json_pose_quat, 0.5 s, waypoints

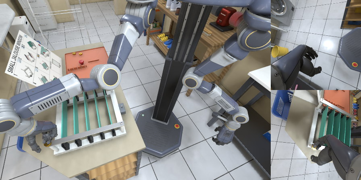R 605 -415 1003, 45 11 -89, -86 -23 -46, 28, tips 15 26 124, 24 69 126, 7 69 126, -10 41 66, -21 39 60. L 150 349 706, -42 0 -91, -91 0 42, 38, tips 15 -20 124, 21 -73 125, 4 -74 125, -12 -74 122, -28 -76 110. Base. Camera 650 -25 1547, -61 -21 -77, -34 94 1
{"right": {"position": [0.605, -0.415, 1.003], "rotation": [0.187, -0.770, 0.592, -0.149], "gripper": 0.028, "thumb": [0.015, 0.026, 0.124], "index": [0.024, 0.069, 0.126], "middle": [0.007, 0.069, 0.126], "ring": [-0.010, 0.041, 0.066], "little": [-0.021, 0.039, 0.060]}, "left": {"position": [0.150, 0.349, 0.706], "rotation": [0.154, 0.690, -0.690, -0.152], "gripper": 0.038, "thumb": [0.015, -0.020, 0.124], "index": [0.021, -0.073, 0.125], "middle": [0.004, -0.074, 0.125], "ring": [-0.012, -0.074, 0.122], "little": [-0.028, -0.076, 0.110]}, "base": [0.000, 0.000, 0.000]}

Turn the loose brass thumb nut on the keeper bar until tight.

{"right": {"position": [0.608, -0.418, 0.994], "rotation": [0.166, -0.674, 0.699, -0.175], "gripper": 0.034, "index": [0.025, 0.077, 0.127], "middle": [0.007, 0.071, 0.127], "little": [-0.022, 0.039, 0.059]}, "left": {"rotation": [0.154, 0.690, -0.690, -0.153], "gripper": 0.039, "index": [0.021, -0.074, 0.126]}}
